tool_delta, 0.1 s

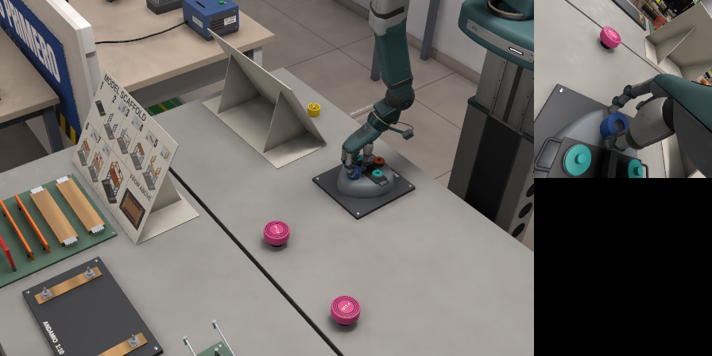R 250 1185 1401, 1 100 0, -96 1 -29, 16, tips 13 23 127, 34 63 125, 6 45 70. Base. Camera 1269, 0 66 75, 100 0 0

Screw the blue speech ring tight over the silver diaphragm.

R500501501499500499484t499514497i492487496m500500499
